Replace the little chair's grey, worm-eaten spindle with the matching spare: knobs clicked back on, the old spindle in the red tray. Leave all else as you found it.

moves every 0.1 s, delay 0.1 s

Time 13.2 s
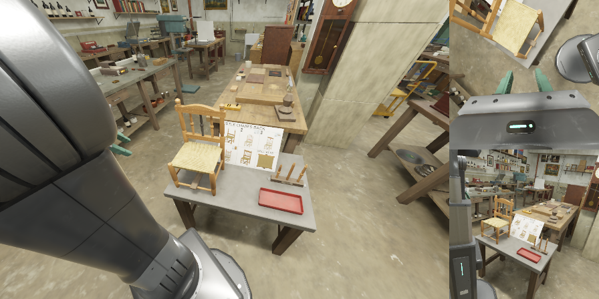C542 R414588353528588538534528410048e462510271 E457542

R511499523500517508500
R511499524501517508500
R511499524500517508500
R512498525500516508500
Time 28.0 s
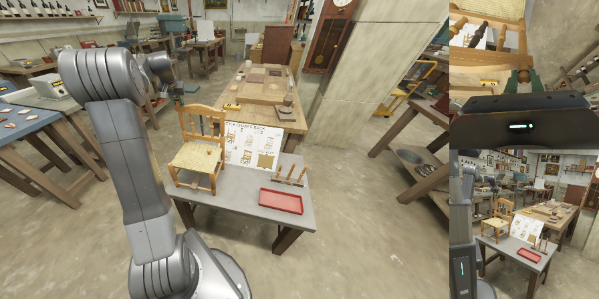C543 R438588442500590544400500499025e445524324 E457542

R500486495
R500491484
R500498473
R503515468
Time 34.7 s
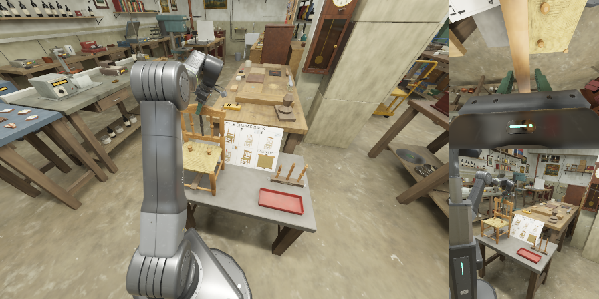C543 R465598433462592510475501403045e464531337 E457542

hold
R500498498500500500460
R499499498500500500460
R499499499500500500460
hold
R500499498500500500460
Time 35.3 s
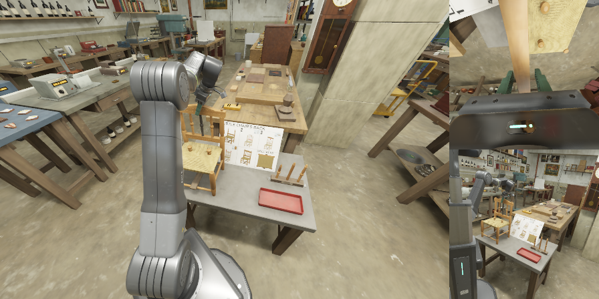C543 R465598433462592510475500403041e463531337 E457542

hold
hold
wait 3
R500491499
R500482499
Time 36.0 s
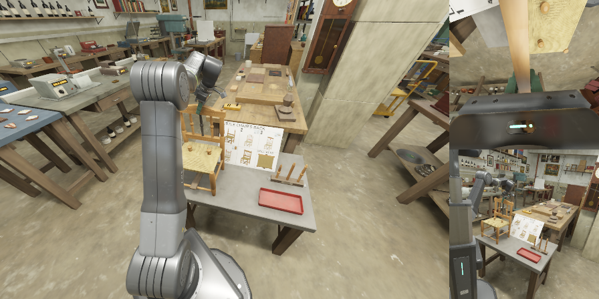C543 R465598433462592510475500403022e463531337 E457542

R500478498
R500479498
R500478499
R500478496
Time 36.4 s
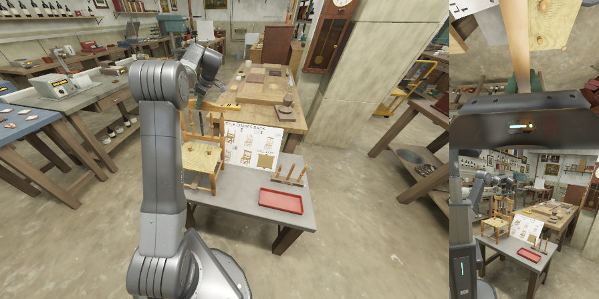C543 R465589433463592510475500403022e463531336 E457542

R497486486
R494498475
R493518472
R494536473
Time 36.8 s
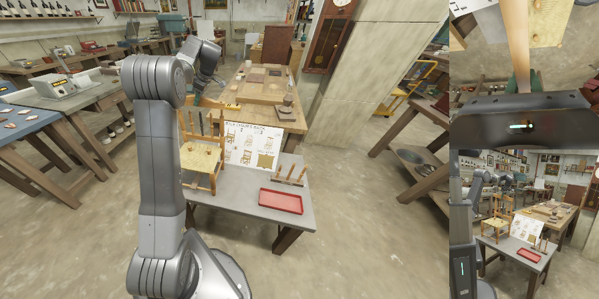C543 R463585428462592510475500403022e462527331 E457542

R495544476
R495545476
R494545476
R494545477
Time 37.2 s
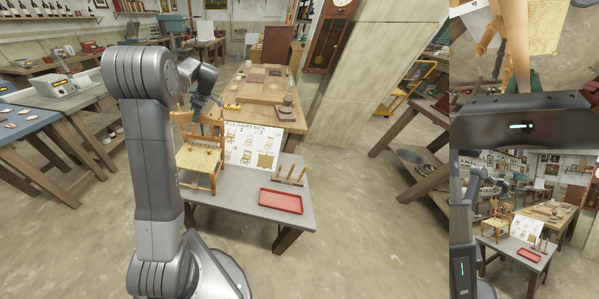C543 R461604417462592510475500403022e461523324 E457542

R495545478
R495545478
R495544478
R495541479
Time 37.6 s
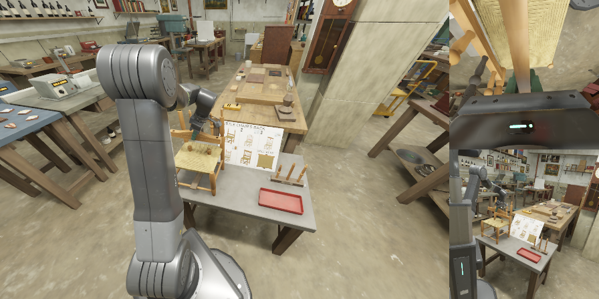C543 R458624408462592510475500403022e461522324 E457542

R496534483
R497527486
R498518490
R499511494
